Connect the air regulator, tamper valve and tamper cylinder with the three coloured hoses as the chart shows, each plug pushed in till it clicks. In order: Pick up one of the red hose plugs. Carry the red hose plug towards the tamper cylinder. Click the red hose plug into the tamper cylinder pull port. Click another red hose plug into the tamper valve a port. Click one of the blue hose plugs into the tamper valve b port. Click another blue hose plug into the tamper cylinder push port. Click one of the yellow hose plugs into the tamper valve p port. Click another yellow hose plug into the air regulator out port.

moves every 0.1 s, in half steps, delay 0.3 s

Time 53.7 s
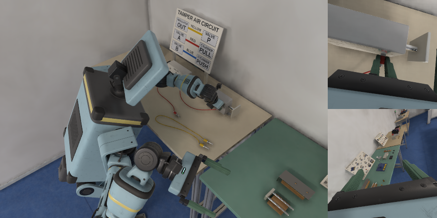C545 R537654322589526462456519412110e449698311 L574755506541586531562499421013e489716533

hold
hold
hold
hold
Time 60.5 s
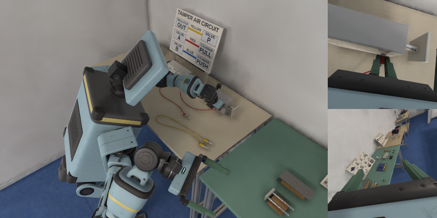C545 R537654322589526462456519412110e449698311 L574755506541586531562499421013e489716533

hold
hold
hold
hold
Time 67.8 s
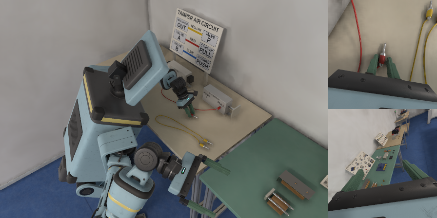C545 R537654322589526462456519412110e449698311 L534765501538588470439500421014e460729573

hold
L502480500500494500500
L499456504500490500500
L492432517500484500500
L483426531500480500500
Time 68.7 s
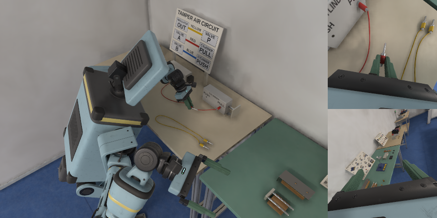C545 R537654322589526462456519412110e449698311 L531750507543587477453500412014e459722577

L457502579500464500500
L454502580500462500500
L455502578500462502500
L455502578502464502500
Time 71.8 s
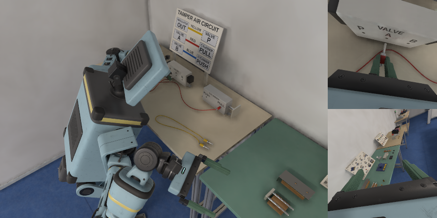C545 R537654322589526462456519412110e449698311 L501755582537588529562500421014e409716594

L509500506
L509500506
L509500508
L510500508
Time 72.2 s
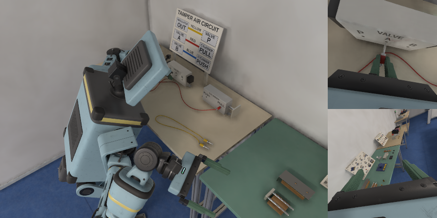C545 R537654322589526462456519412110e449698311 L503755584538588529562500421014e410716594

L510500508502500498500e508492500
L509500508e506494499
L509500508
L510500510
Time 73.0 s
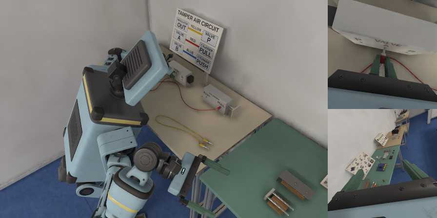C545 R537654322589526462456519412110e449698311 L506756586538588529561500421014e412716594

L517500516
L519500518
L523500519
L517500516500500498500
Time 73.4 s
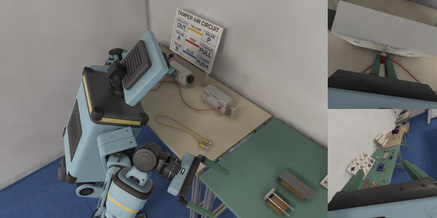C545 R537654322589526462457519412110e449698311 L507755587537588529562500421014e414716594

L509500508
L503500505
L500500502503500497500
L496500499
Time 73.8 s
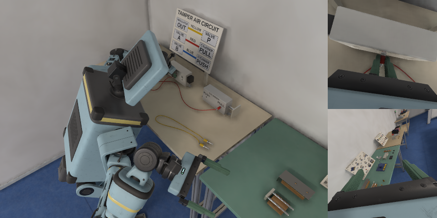C545 R537654322589526462457519412110e449698311 L509755589537588529562500421014e415716594

hold
hold
hold
hold
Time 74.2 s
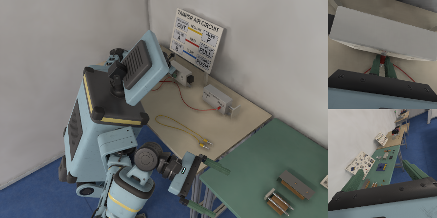C545 R538654322589526462456519412110e449698311 L509756589539587530562500421014e414716594

hold
L500500500
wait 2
L498500500
L498500500500500500518
hold
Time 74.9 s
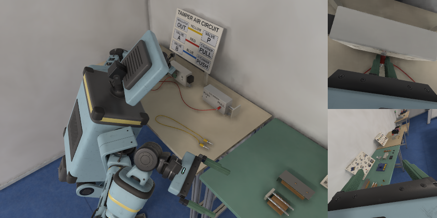C545 R537654322589526462456519412110e449698311 L509756589539587530562500421014e414716594

hold
hold
L497494497
L488476491
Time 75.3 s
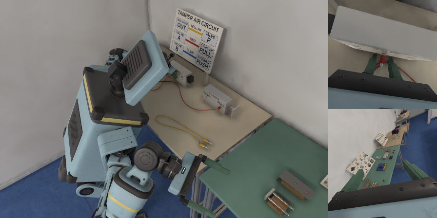C545 R537654322589526462456519412110e449698311 L509756589539587530562500421032e414716594

L478456479
L469442461500502500500
L472446451500510502500
L484468462500522502500
L494488478500534502500
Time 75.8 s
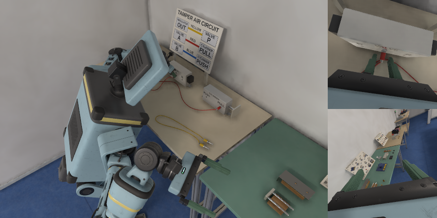C545 R537654322589526462456519412110e449698311 L507751586539587530562500421032e413715594

L499496485498538502500
L498496481498538500500
L496496472500538500500
L495492464500538500500
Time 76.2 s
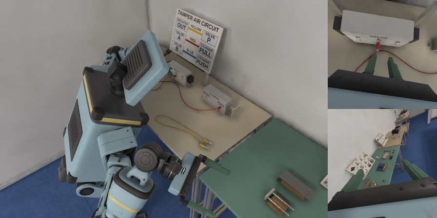C545 R537654322589526462456519412110e449698311 L503743578542588524549501413032e410712595

L493492464500538502500
L491492465500538502500
L491492463498538502500
L491492463498538500500
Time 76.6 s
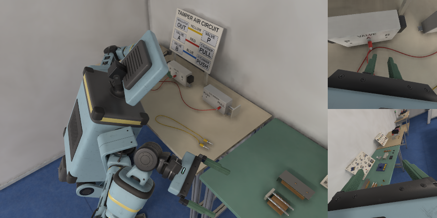C545 R537654322589526462456519412110e449698311 L502742572547588510519500402032e406711595

L491492465500538500500
L491492465500538502500
L491492463500538502500e504494501
L491492465500538500500
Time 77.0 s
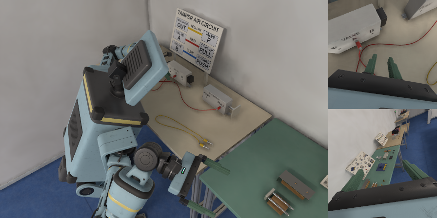C545 R537654322589526462456519412110e449698311 L500740565547588497494500400032e405711595

L491492465500538500500
L489494465500538502500
L489494465500538502500
L489492465500538502500
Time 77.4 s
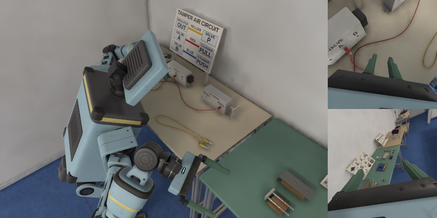C545 R537654322589526462456519412110e449698311 L498738556543589483463501407032e406710595

L489492465500538500500
L489492465500538500500
L489492467500538502500
L489492467500538502500
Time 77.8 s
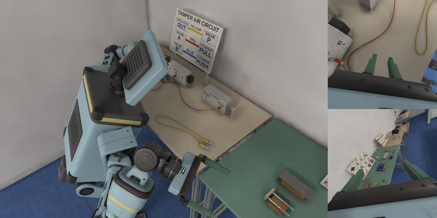C545 R537654322589526462456519412110e449698311 L496737549536589472438500422032e409711595

L489492467500538500500
L489492467502538500500
L489492467502538500500e529500498
L489492467500538500500e529496496
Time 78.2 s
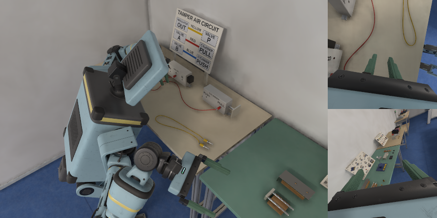C545 R537654322589526462456519412110e449698311 L493735542527589464420500440032e413712595

L486492468500538502500
L488494469500536502500
L489494473500532500500
L492494480500524500500
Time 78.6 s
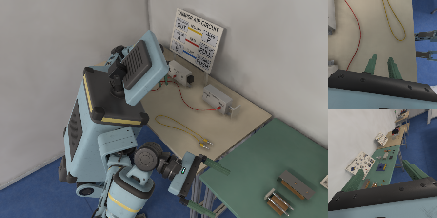C545 R537654322589526462456519412110e449698311 L491733534514590458405500469032e422712594

L493496484500518500500
L496498489500512500500
hold
hold
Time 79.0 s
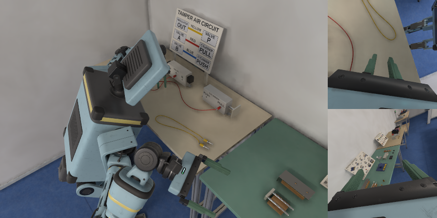C545 R537654322589526462456519412110e449698311 L489732529505590456401500488032e426713593

hold
B500501500
B498504500
B495508500
B492513500
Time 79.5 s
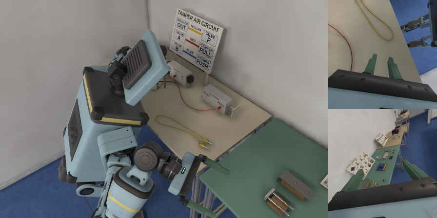C545 R537654322589526462456519412110e449698311 L488732528503590456400500494032e428713592

B489518500
B487523500
B485527500
B482531500
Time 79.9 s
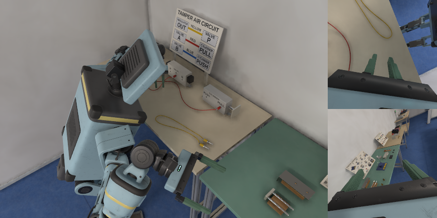C545 R534654325589526462456519412110e446698313 L485732531503590456400500493032e425713595

B480533501
B480534501
B479536500
B478538500
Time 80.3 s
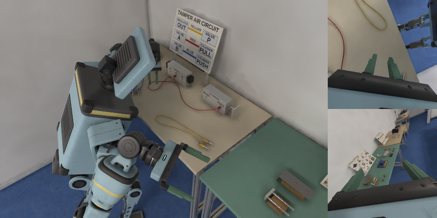C545 R523654334589526462457519412110e436698321 L474732540503590456400500493032e415713603

B478537500
B479536500
B480535500
B481533501
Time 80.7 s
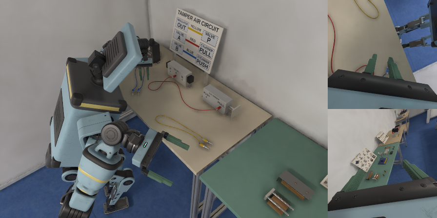C545 R509654346589526462457519412110e422698332 L459732551503590456400500493032e401713614

B482530501
B484527500
B486524500
B489519500
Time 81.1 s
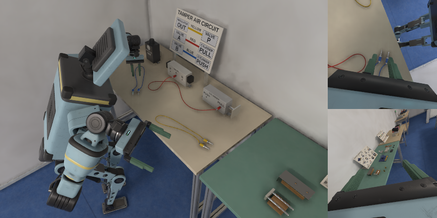C545 R494654358589526462457519412110e406698346 L444732563503590456400500493032e384713628

B492515500
B495510500
B497505500
hold
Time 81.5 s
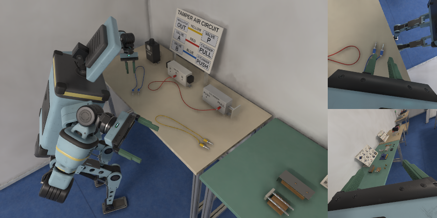C545 R486654364589526462457519412110e398698352 L436732570503590456400500493032e376713634

hold
hold
hold
hold
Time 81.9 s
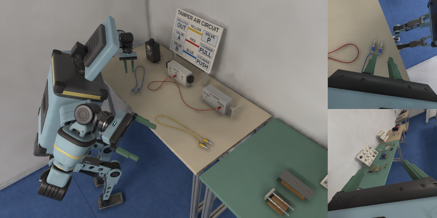C545 R485654365589526462457519412110e397698353 L435732570503590456400500493032e375713635

hold
hold
L500516498500500500494
L501536494
L502556492
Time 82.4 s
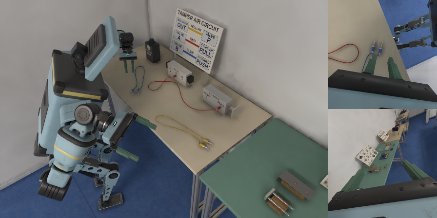C545 R485654365589526462457519412110e397698353 L435732570503590456400500493032e375713635

L502566490
L502572490
L503570488
L501570484
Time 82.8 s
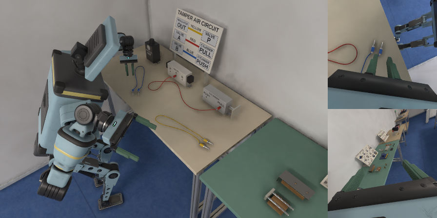C545 R485654365589526462457519412110e397698353 L436739569503590456400500493026e374716635

L502568482
L502556480
L502544482e507512495
L501528486
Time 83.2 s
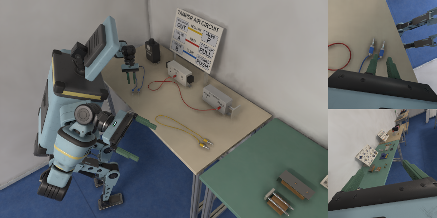C545 R485654365589526462457519412110e397698353 L436756566503590456400500493026e373724634

L500516492
hold
hold
L500500500500500500474
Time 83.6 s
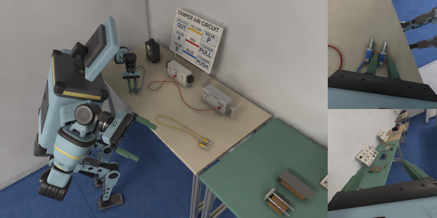C545 R485654365589526462457519412110e397698353 L437764563503590456400500493026e374726633

hold
hold
hold
hold
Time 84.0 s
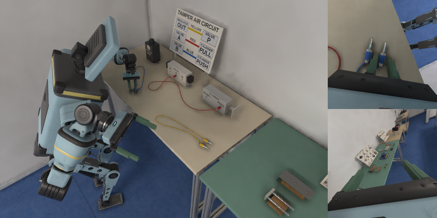C545 R485654365589526462457519412110e397698353 L437765562503590456400500493014e374726633

hold
L500480500500496500500
L504456501500490500500
L521434498502486500500
L536428495500480500500
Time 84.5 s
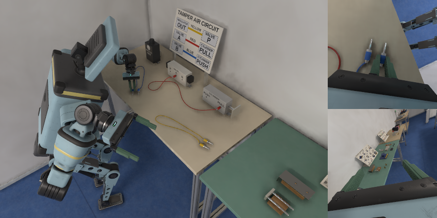C545 R485654365589526462457519412110e397698353 L437765562503590456400500493014e374726633

L535450497500472500500
L525482499500466500500
L523496499500464500500
L525500499500464500500
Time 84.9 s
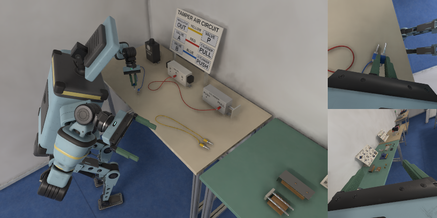C545 R485654365589526462457519412110e397698353 L442751562509590457402500480014e378722633

L533500499500462500500
L539500498500462500500
L541500499500464498500
L541500499502464498500
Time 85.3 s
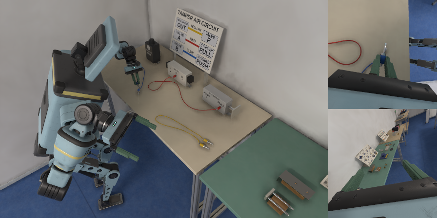C545 R485654365589526462457519412110e397698353 L447750562520590461411500454014e380721633

L543500499502462500500e531494488
L544502497500462500500
L543500499500462500500
L541500501500464500500
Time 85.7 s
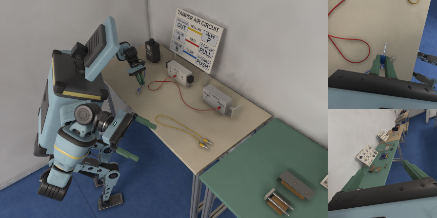C545 R485654365589526462457519412110e397698353 L456750562530590469427500432014e385722631

L541500501500464498500
L539502498500462498500
L539500498502462500500
L541500501502464500500
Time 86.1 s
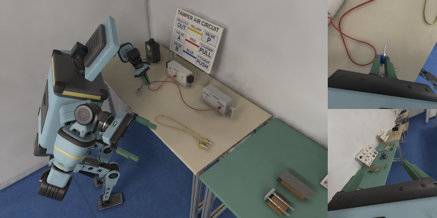C545 R485654365589526462457519412110e397698353 L465750562537590478449500414014e392721628

L541500501500464500500
L539500500500462500500
L539500500500462500500
L539500498500462500500
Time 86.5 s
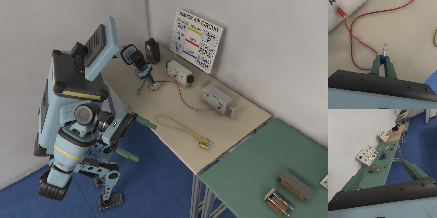C545 R485654365589526462457519412110e397698353 L474750562542590489475500403014e400722623

L539500498502464500500
L539500500502464498500e537490469
L539500500500462498500
L537500500500462500500
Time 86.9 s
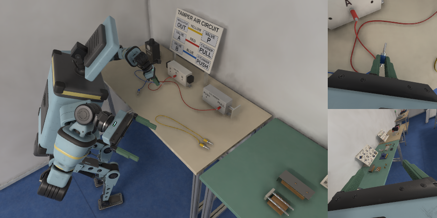C545 R485654365589526462457519412110e397698353 L483750562543590501503500400014e408722618

L533498501500464500500
L526500502500464500500
L518502502500462500500
L518502502502464500500
